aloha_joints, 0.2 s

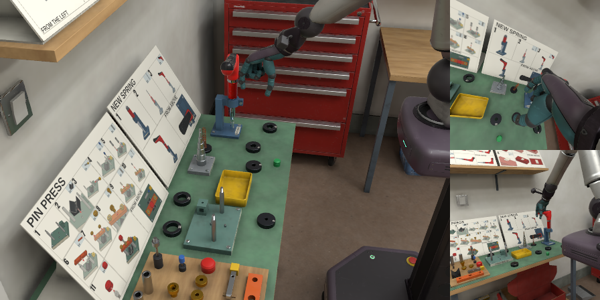R joints -9 17 -18 113 25 11 -7, 558 -41 272, 9 14 -99, 94 -33 4, 40, tips 15 9 125, 16 85 126, 6 44 74, -10 40 66, -21 39 60. Torso joints 722. Camera 468 1112 895, 12 -80 -59, -99 -15 0
[-0.155, 0.302, -0.322, 1.974, 0.433, 0.191, -0.126, 0.42, 0.015, 0.009, 0.125, 0.016, 0.085, 0.126, 0.006, 0.044, 0.074, -0.010, 0.040, 0.066, -0.021, 0.039, 0.060, 0.722]

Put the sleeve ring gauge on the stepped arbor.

[-0.397, 0.449, -0.458, 1.930, 0.460, 0.101, 0.104, 0.42, 0.015, 0.009, 0.125, 0.016, 0.085, 0.126, 0.006, 0.044, 0.074, -0.010, 0.041, 0.066, -0.021, 0.039, 0.059, 0.722]
